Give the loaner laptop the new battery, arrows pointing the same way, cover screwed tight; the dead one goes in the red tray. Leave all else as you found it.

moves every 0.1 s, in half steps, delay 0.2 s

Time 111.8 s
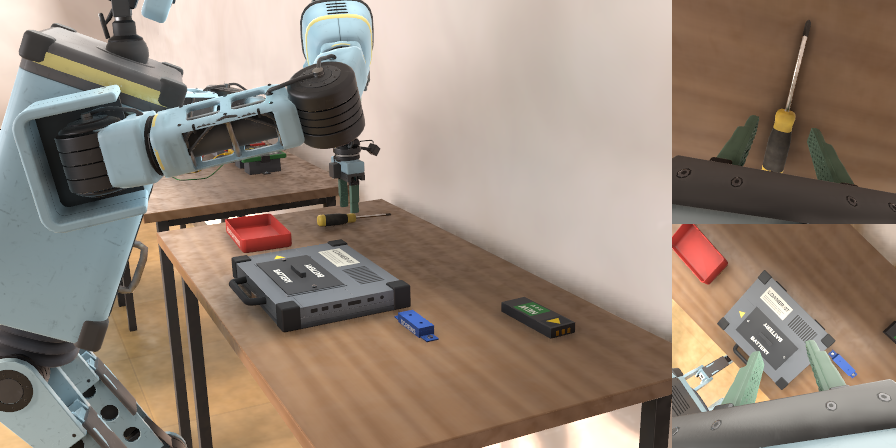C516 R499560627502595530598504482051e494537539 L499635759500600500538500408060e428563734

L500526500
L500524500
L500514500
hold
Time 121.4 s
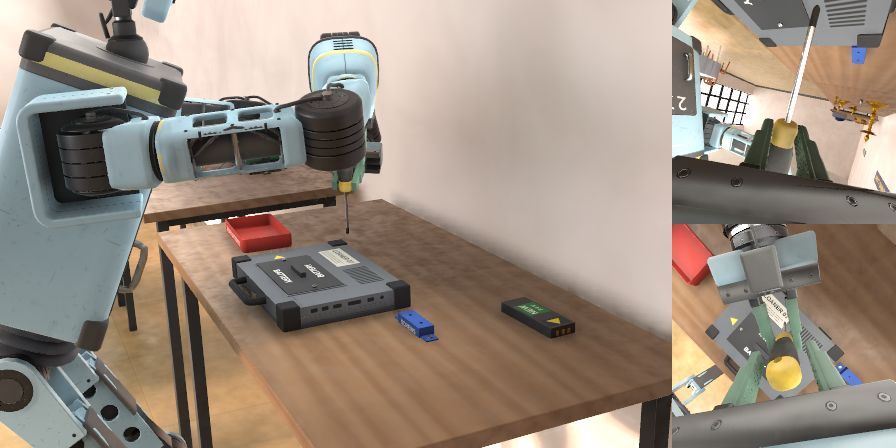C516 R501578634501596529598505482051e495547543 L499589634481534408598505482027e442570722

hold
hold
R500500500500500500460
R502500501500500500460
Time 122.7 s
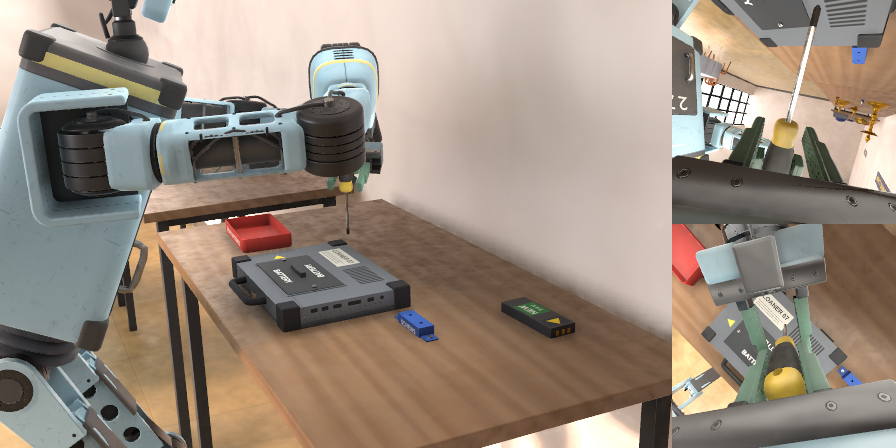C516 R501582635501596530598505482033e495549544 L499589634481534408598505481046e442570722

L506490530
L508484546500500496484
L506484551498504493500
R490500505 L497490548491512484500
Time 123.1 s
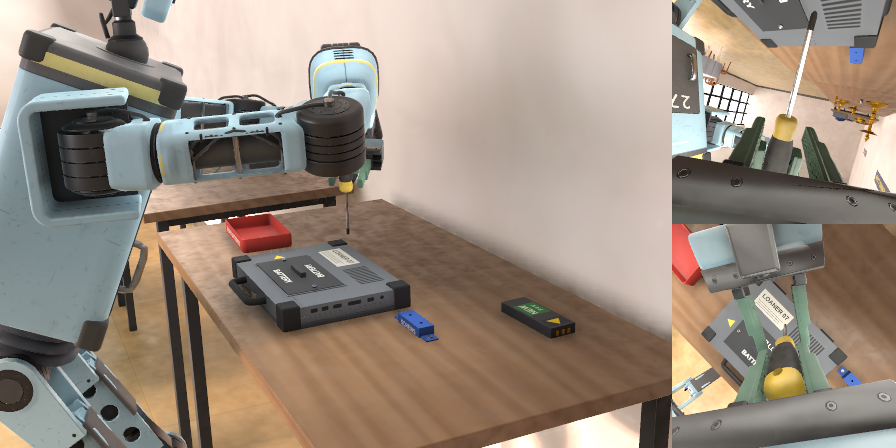C516 R501582635501596530598505482033e495549544 L500587640481534408598504481044e441569723

R474504514495504502500 L484496537478522468500
R450510526488508504500 L474494529464528459500
R427514541482510504500 L472488528455528460500
R411516550476514502500 L473482526448524463500
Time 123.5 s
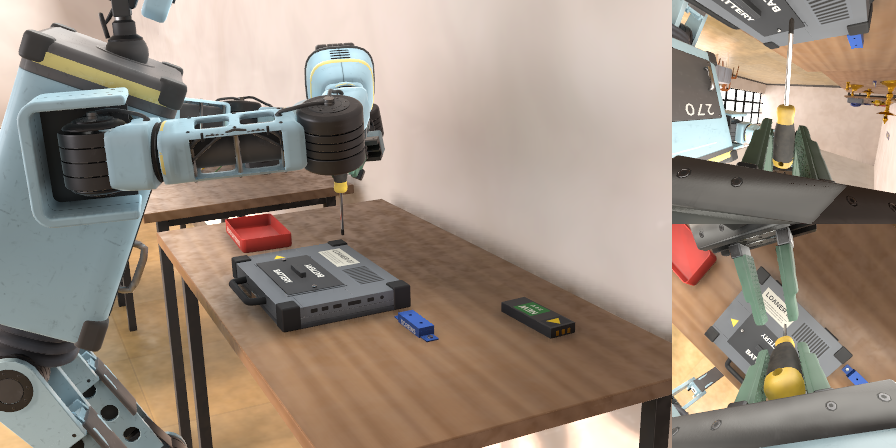C516 R497583636501596527598505480033e495549545 L498585648476527407594485471030e439570724

R406520552473516503500 L473478526444520462500
R410516546476514502500 L476476525444516462500
R422514537480512501500 L476476523444512460500
R443514526487508501500 L476480523445506458500
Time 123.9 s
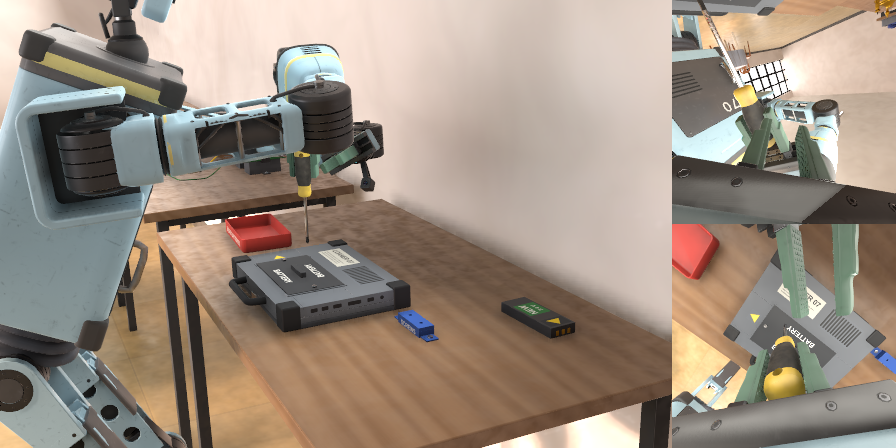C516 R478587647501600509595502469033e491545564 L492581654464500407579446469030e437580722

R467518515493504502500 L476482525448502457500
R485516507 L475486523452498452500
R495508502 L475490523455494449500
L475496523458490446500
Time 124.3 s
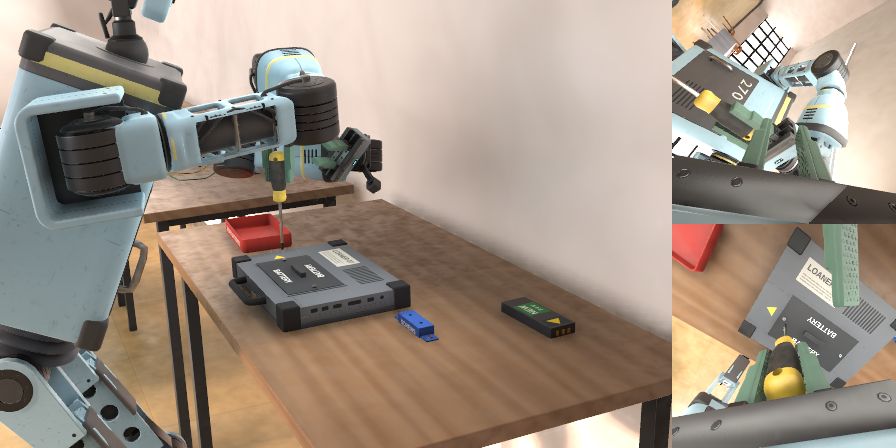C516 R467590652501600501593500464033e486544577 L487577659455477414555417494030e435589719

L473502522466486442500e479516505
L473510522474482439500
L473518520481478437500
L476526519490476436500
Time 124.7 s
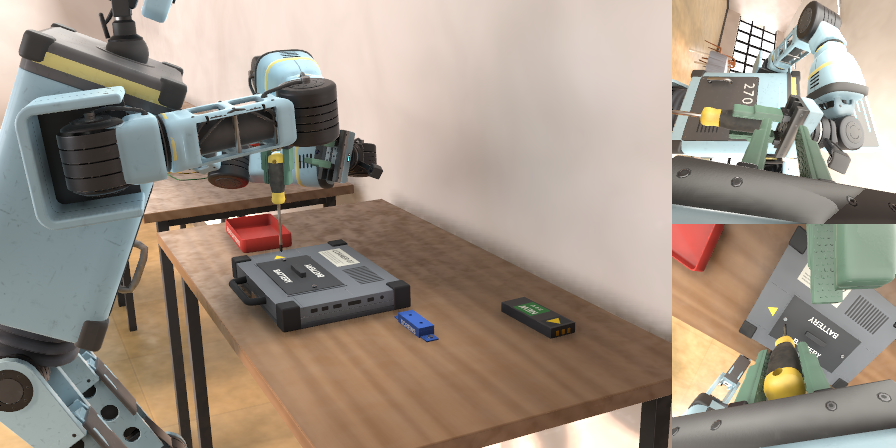C516 R467591652501600501593500464033e486545578 L480577664452474416509404525030e430595719

L476532519499476435500
L478540519507478436500
L480548518513478437500
L482554521521480437500
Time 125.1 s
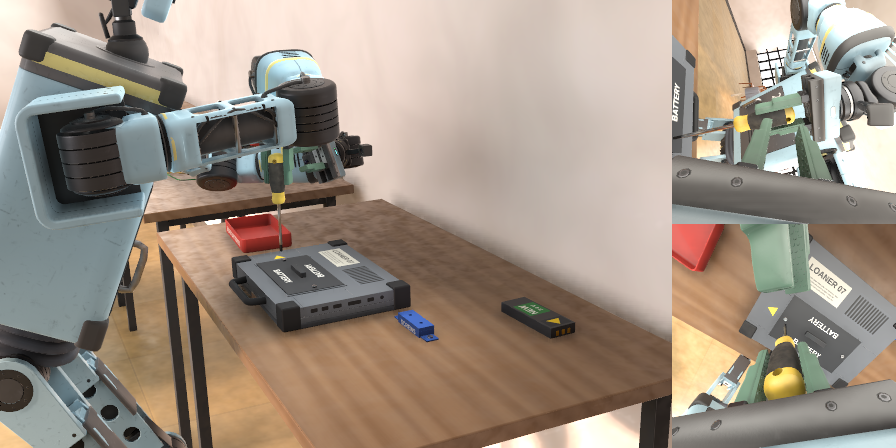C516 R467591652501600501593500464033e486545578 L475584668459494409459412525030e421596724

L483558522527482440500
L486560525532486442500
L486562527537490441500
L485564529539494442500e436470534
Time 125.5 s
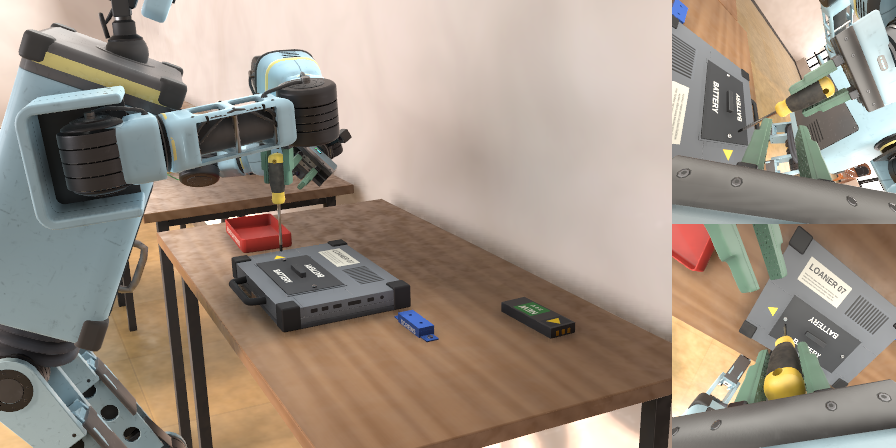C516 R467591652501600501593500464033e486545578 L472595673474523406425434505030e411595729

L484566532538500444500
L484558532535506447500
L484548530526510452500
L486534525517512461500
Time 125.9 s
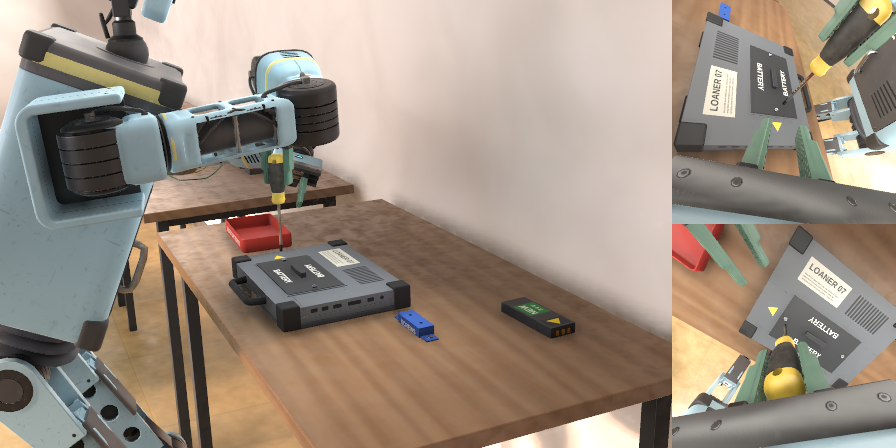C516 R467591652500600501593500464033e486545578 L468609679493556417404473489030e398589736

L490520515506510472500
L495508509502508484500
L497504503
hold
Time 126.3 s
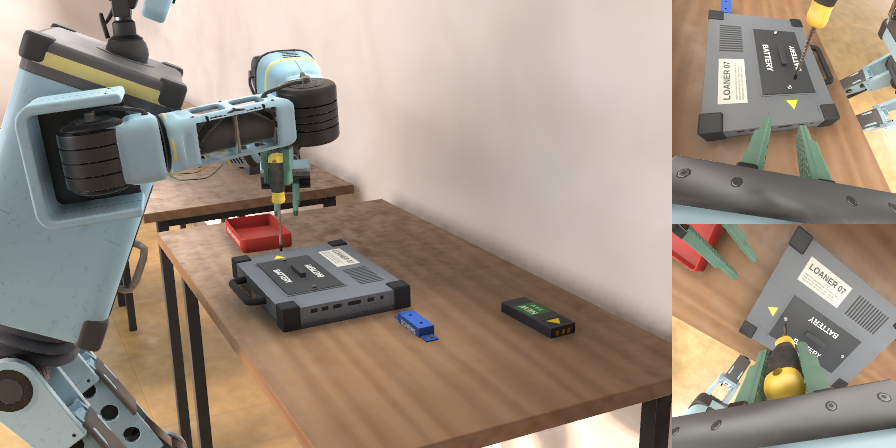C516 R467591652501600501593500464033e486545578 L466615684503565424400499495030e388585739

hold
hold
R502506501498548499500
R503510503496596499500
R501508503496612499500
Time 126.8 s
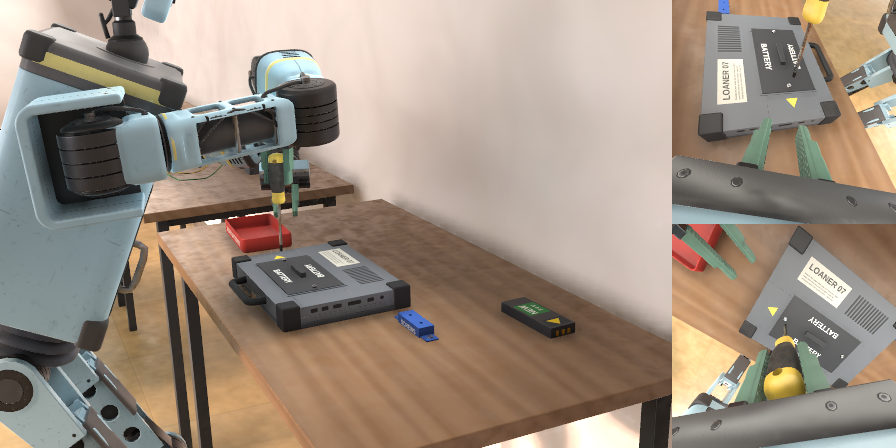C516 R467591652501600501591500460033e485545578 L466616684503565424400501496030e388585739

R500506500498612499500
R501504498500614500500
R501504498500614500500
R500504500500614500500
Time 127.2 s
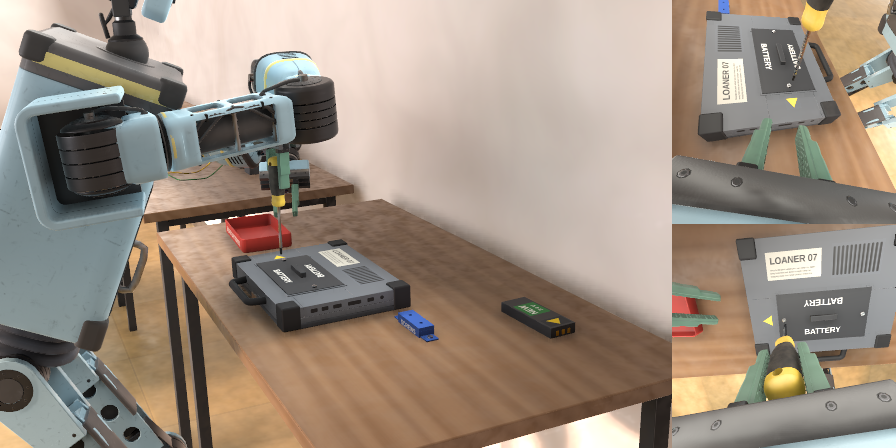C516 R467593653502600499541498409033e485544579 L466616684503565424400501496030e388585739

R500504500500606500500
R500502500500566500500
hold
hold
